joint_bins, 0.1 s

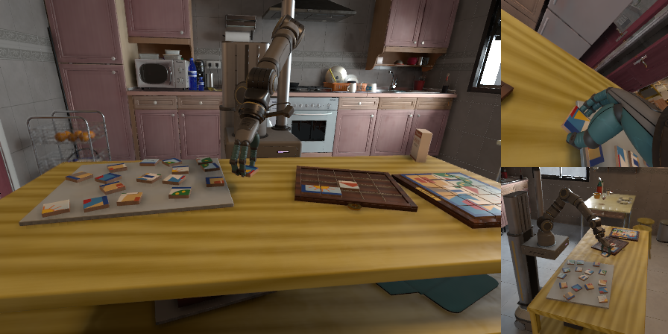R joints -47 36 -60 108 32 22 7, 541 -66 883, -1 0 -100, 84 -55 -1, 41, tips 13 11 104, 17 64 105, 3 65 105. Torso joints 490. Base. Camera 1129 -132 1095, -94 12 -33, 12 99 2

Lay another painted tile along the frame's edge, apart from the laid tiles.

150 114 156 132 132 122 95 82 128 128 128 128 128 128 128 128 128 128 128 128 128
